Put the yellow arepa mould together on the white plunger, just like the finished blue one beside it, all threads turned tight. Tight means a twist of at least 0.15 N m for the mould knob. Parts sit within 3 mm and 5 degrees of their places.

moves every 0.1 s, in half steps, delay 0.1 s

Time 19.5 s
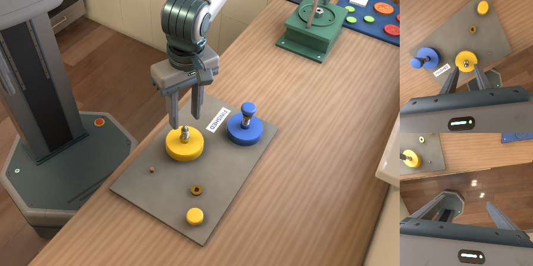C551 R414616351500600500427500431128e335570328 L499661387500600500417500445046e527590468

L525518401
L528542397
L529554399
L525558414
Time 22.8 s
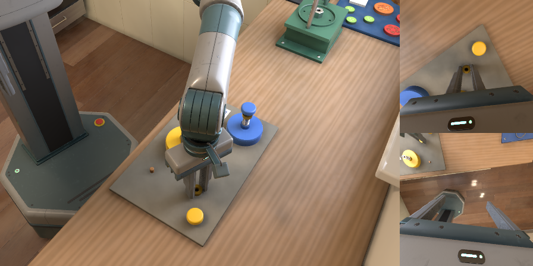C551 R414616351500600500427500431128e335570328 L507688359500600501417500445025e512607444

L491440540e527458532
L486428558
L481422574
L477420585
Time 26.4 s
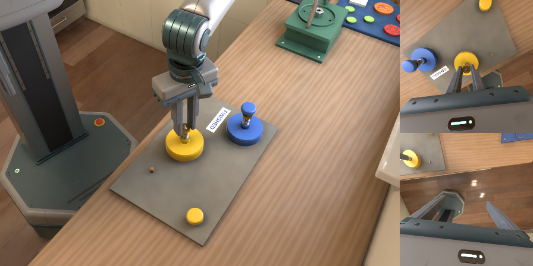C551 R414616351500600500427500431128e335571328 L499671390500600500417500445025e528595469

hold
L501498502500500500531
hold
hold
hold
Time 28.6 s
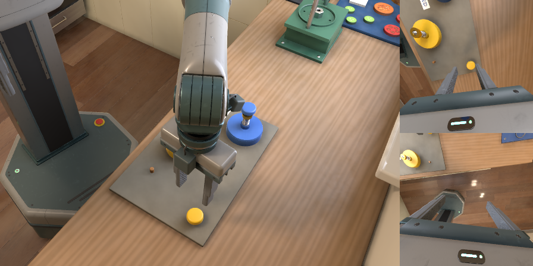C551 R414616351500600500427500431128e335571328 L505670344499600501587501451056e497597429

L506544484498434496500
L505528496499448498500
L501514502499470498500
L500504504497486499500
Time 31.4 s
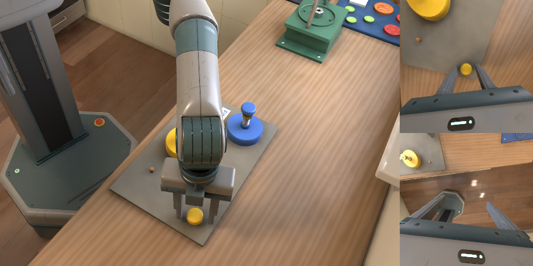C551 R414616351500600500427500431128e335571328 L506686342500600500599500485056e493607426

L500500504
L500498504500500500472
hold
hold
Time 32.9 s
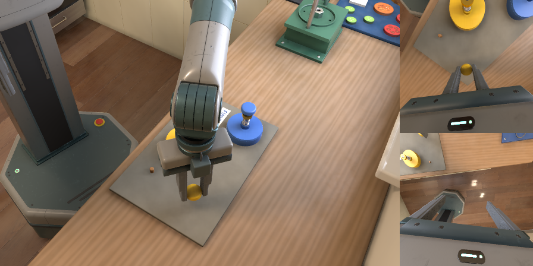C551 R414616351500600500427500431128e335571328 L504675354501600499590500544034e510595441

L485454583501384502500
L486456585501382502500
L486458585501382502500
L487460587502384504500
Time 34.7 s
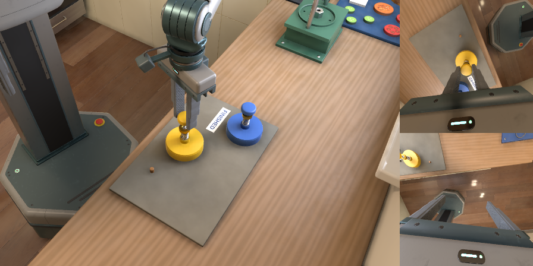C551 R414616351500600500427500431128e335571328 L499664390500600500436500577034e524576469

hold
L498500501
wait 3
L499502503
L499506503
L499508503
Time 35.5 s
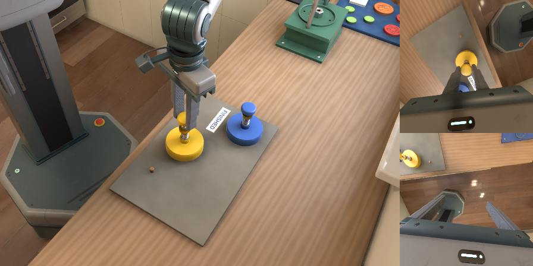C551 R414616351500600500427500431128e335571328 L499664389500600500436500577034e524576468

L501508502
L501506502
L499504503
L499502503
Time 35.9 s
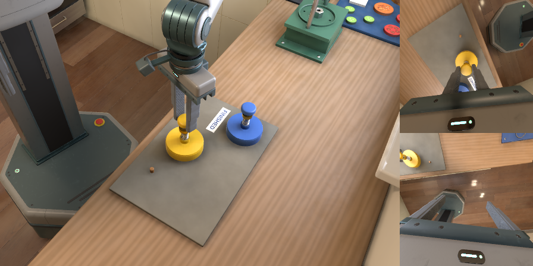C551 R414616351500600500427500431128e335571328 L499666389500600500436500577034e524577468

hold
hold
hold
L499502503500518500500
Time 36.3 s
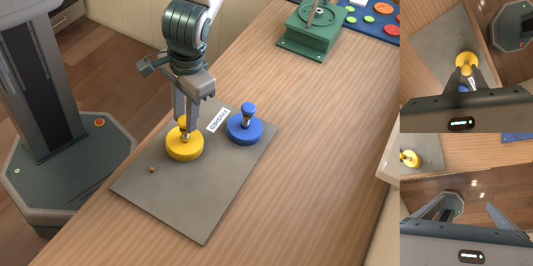C551 R414616351500600500427500431128e335571328 L499666389500600500436500577034e525577468

L499504503500542500500
L499504503500580500500
L499504503501612502500
L499504503501632502500
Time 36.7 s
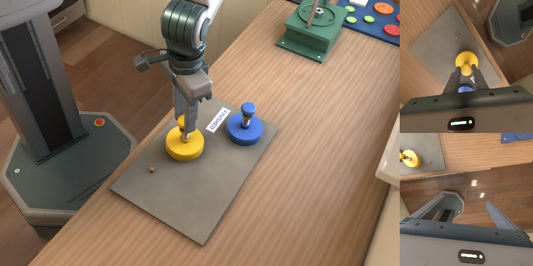C551 R414616351500600500427500431128e335571328 L499666389500600500463501593034e525579468

L499506503500638500500
L499506503500640500500e503520496
L500506504500640500500
L502506504502640499500
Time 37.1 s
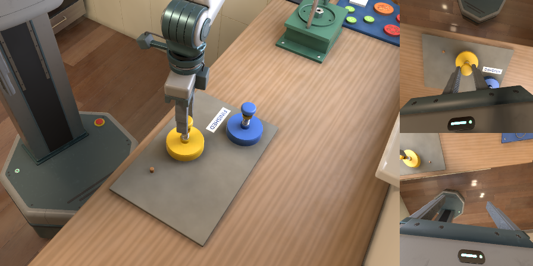C551 R414616351500600500427500431128e335571328 L499666389500600500543500590034e526582469

L501506502502640499500
L501504502502642499500
L500506504500642500500e502514499
L500506504500640500500
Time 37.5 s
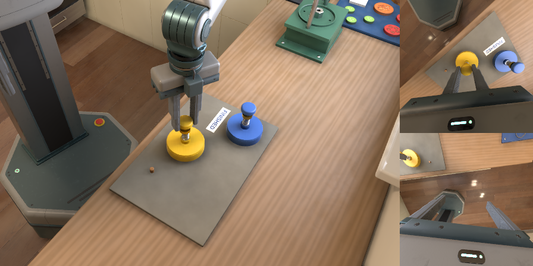C551 R414616351500600500427500431128e335571328 L499666389500600500596500527034e527585469

L500506504500640500500
L499506503499640498500
L499506503499642498500
L499506503500640500500
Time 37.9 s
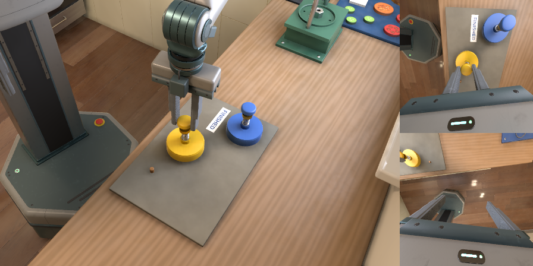C551 R414616351500600500427500431128e335571328 L499666389500600500584500445034e527588469

L499506503500640500500e501514497
L500506504500640500500
L500506504499642498500
L500506504498642501500
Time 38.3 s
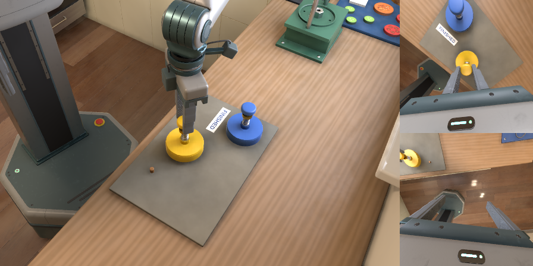C551 R414616351500600500427500431128e335571328 L499666389500600501514501401034e527589469

L500506504500640500500
L500506504500640500500e501514497
L500506504500640500500
L500506504500642500500
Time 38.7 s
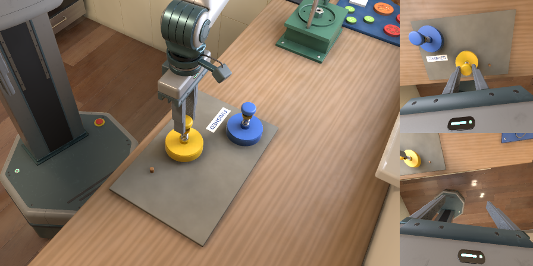C551 R414616351500600500427500431128e335570328 L499666389501600500435501424034e527591469

L502506504501642502500
L502506504501638502500e501510502
L502506504501602502500
L500506504500556500500
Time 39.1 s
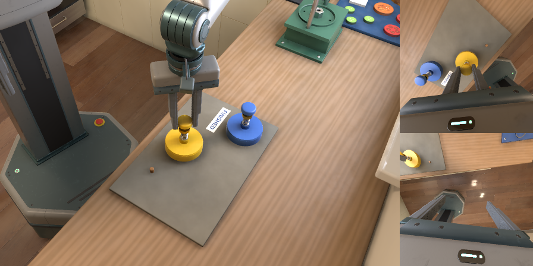C551 R413616351500600500427500431128e335571328 L499666389500600500400500498034e528592469

hold
hold
hold
L502502504501500502512
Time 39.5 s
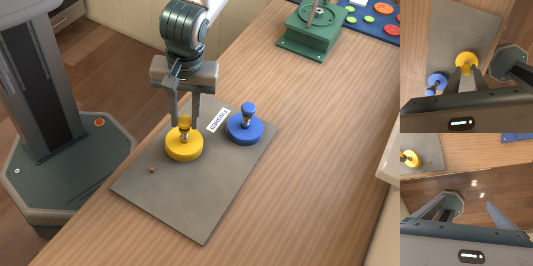C551 R413616351500600500427500431128e335571328 L499666389501600500401501513034e528592469

L501500502501494502500
L501498502499464503500
L499494503498428501500
L499496503500394500500
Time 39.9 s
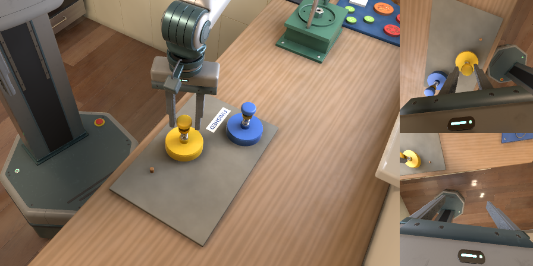C551 R414616351500600500427500431128e335571328 L499667389500600500400500501046e528592470

L499498503500374500500
L499498503500364500500e497494495
L499498503500362500500
L499498503500362500500
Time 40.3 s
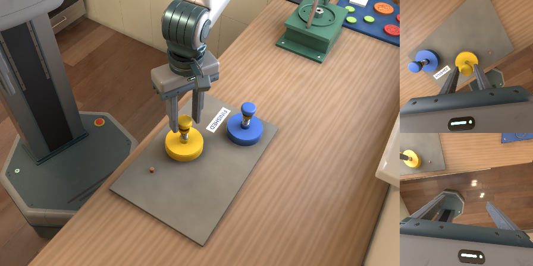C551 R414616351500600500427500431128e335571328 L499666389500600500427500432046e528591469

L499498503500362500500e497492495
L499498503500360500500
L499498503500360500500
L499500503500360500500e497488499
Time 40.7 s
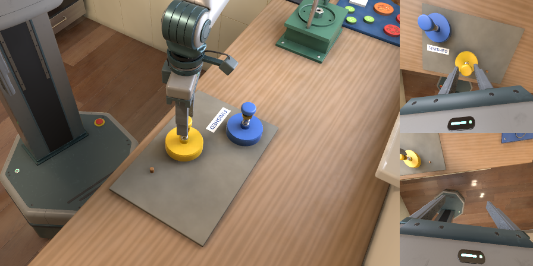C551 R414616351500600500427500431128e335570328 L499666389500600500502500400046e527589469

L499498503500362500500
L499498503499362498500
L499498503499362498500
L499498503500362500500
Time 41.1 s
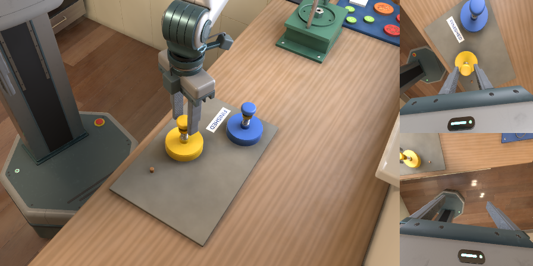C551 R414616351500600500427500431128e335571328 L499666390500600501576500435046e527587469

L499498503498362501500e497488499
L499498503498360501500
L499498503499360498500
L499498503500362500500
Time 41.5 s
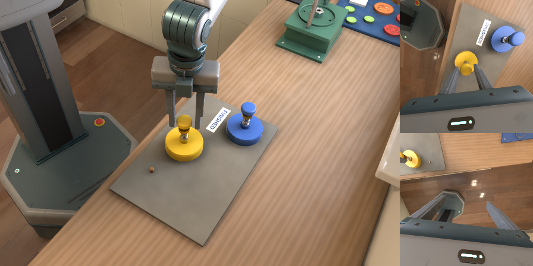C551 R414616351500600500427500431128e335571328 L499666390500600500599500515046e527585469

L499498503500362500500
L501498502500362500500e495486494
L501498502500360500500
L499498503500362500500
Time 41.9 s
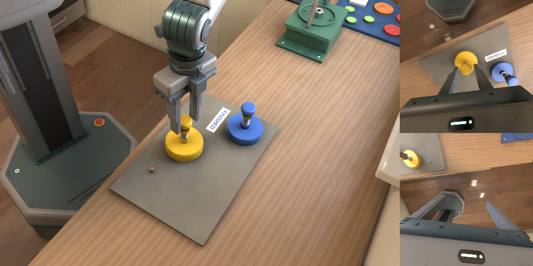C551 R414616351500600500427500431128e335571328 L499666390500600500555500584046e526582469

L499500503500362500500
L499498503500362500500e493480495
L499498503500370500500
L499496503500384500500
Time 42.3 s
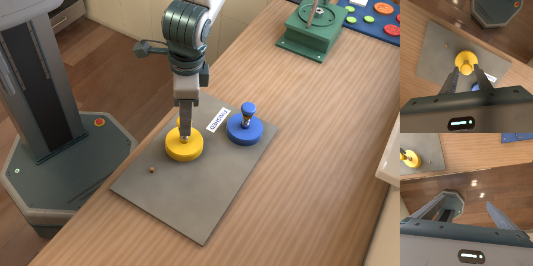C551 R414616351500600500427500431128e335571328 L499667389500600500474500597046e525579469

L499498503500422500500
L499498503500460500479
hold
hold
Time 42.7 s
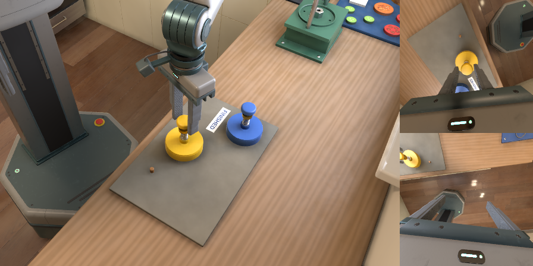C551 R414616351500600500427500431128e335571328 L499666390500600500435500576035e525577468

hold
L499500503500502500500
L499502503500518500500
L499504503500540500500
L499504503500576500500
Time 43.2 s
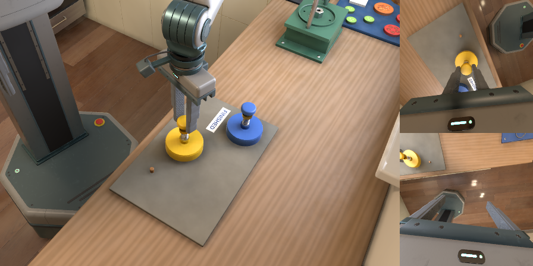C551 R414616351500600500427500431128e335571328 L499666390500600500439500579034e525578468

L499506503500608500500
L499506503500630500500
L499506503500640500500e504520500
L499506503500642500500
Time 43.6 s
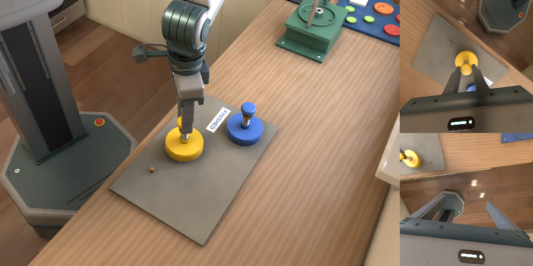C551 R414616351500600500427500431128e335571328 L499666389500600500499500600034e526581469

L499506503500642500500
L500506504500640500500
L500506504500640500500
L500506504500640500500
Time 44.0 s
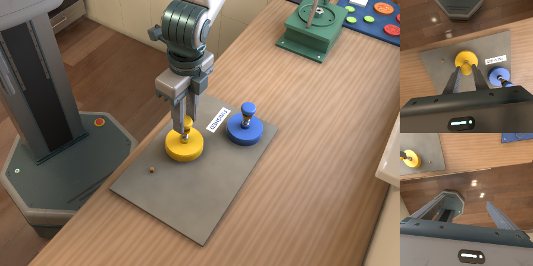C551 R414616351500600500427500431128e335571328 L499666389500600500574500567034e526584469

L500506504500642500500e502520495
L500506504500642500500
L500506504500642500500
L500506504500642500500
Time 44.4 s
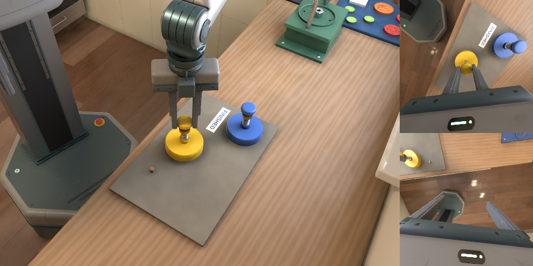C551 R413616351500600500427500431128e335570328 L499666389500600500599500488034e527586469

L502506504502642499500e501518497
L503506505502640499500
L502506504500640500500
L502506504500640500500e501516497
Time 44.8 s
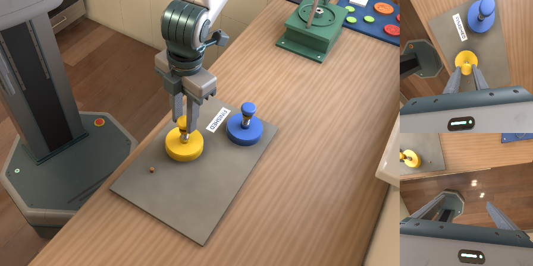C551 R413616351500600500427500431128e335571328 L499667389500600500556500417034e527589469

L502506504500642500500
L502506504500642500500
L502506504500642500500e500514496
L504506503500642500500
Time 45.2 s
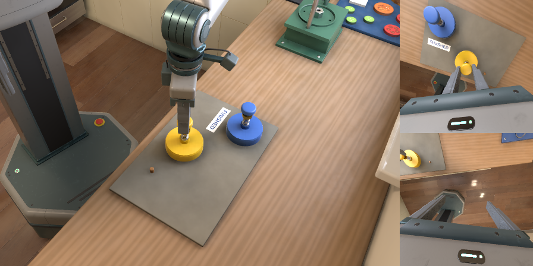C551 R413616351500600500427500431128e335571328 L499667389500600500474500403034e527590469

L504506503500640500500
L501506502500640500500
L501506502499640498500e500508500
L501506502500640500500
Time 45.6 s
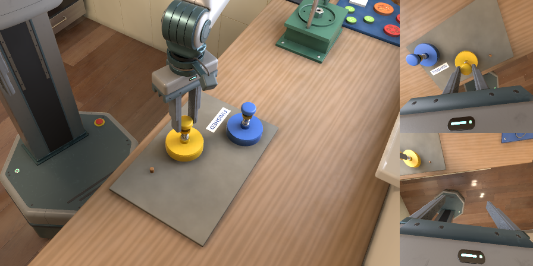C551 R414616351500600500427500431128e335571328 L499667390500600500410500455034e528592469

L501506502500608500500
L501506502500562500500
hold
hold
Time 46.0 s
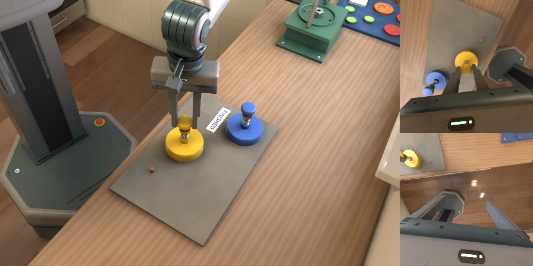C551 R414616351500600500427500431128e335571328 L499667390500600500401500512034e528592469

hold
L501502502500500500512
L501500502500494500500
L500498500500464500500
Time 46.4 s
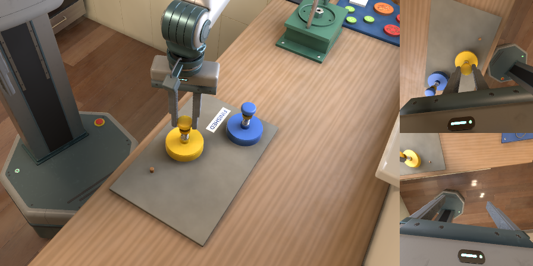C551 R414616351500600500427500431128e335571328 L499667390500600500401500512046e528593469

L499496503498428501500
L497496504499394498500
L499496503499374498500e498494496
L499498503500366500500
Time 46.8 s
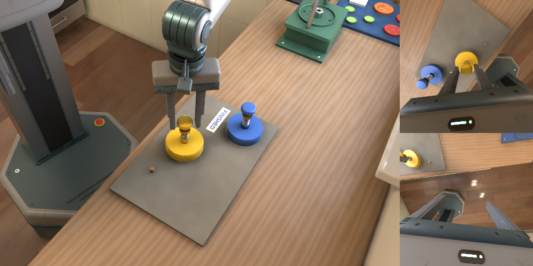C551 R414616351500600500427500431128e335571328 L499667390500600500405500468046e528592469

L501498502498362501500e497492495
L499500503500362500500
L499498503500360500500
L499498503500360500500e497492495
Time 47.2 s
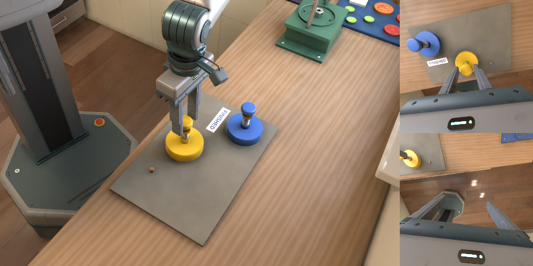C551 R414616351500600500427500431128e335571328 L499667389500600500461500408046e527590469

L499498503498362501500
L499498503498362501500
L499498503500362500500e496488497
L499498503500360500500
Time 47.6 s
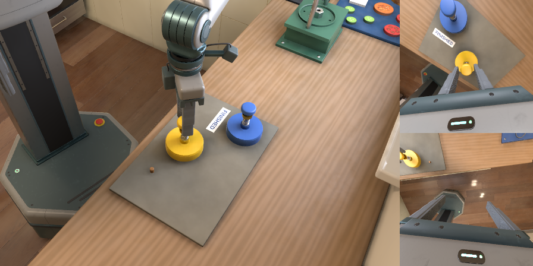C551 R414616351500600500427500431128e335570328 L499667390500600500543500410046e527588469

L498498501500362500500
L498498501500362500500
L499498503500362500500
L502498504500360500500e496486495
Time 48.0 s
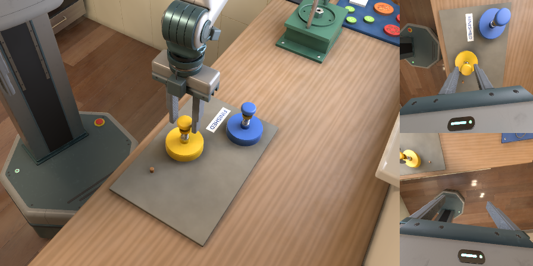C551 R414616351500600500427500431128e335571328 L499667389500600500596500472046e527586469

L502498504499360498500
L499498503499362498500
L497498504500362500500
L499498503500362500500
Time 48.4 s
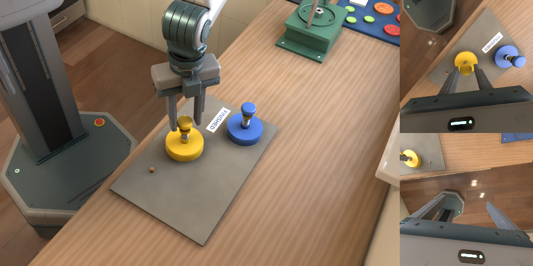C551 R414616351500600500427500431128e335571328 L499667390500600500584500554046e526583469

L501498502500360500500e495484494
L501498502500362500500
L499498503500362500500
L499498503500362500500
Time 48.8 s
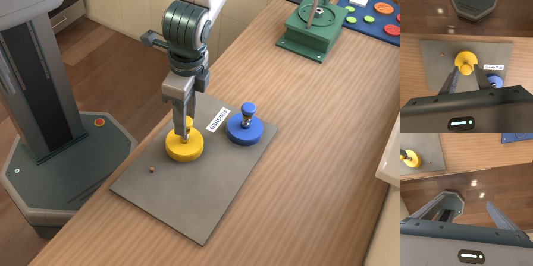C551 R414616351500600500427500431128e335570328 L499667389500600500516500599046e525580469

L499498503500370500500e492482493
L499498503500384500500
L499498503500422500500
L498498501500460500479
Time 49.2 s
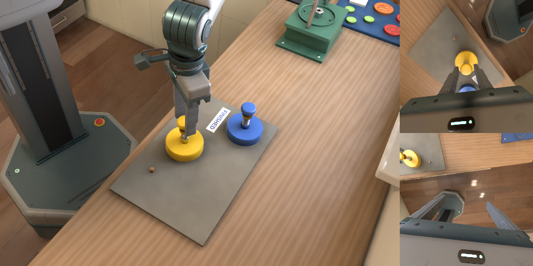C551 R414616351500600500427500431128e335571328 L499667390500600500443500582046e524577468

L499498503
hold
hold
L499500503500502500500
L499502503500518500500
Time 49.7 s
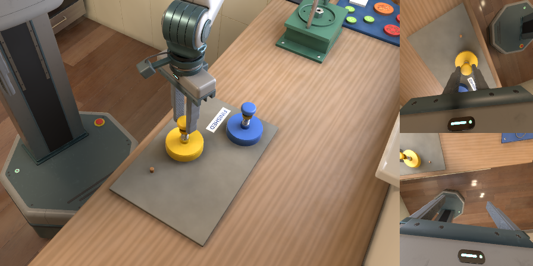C551 R414616351500600500427500431128e335571328 L499667389500600500435500576034e524577468

L499504503500540500500
L499506503500576500500
L499506503500608500500
L499506503500630500500
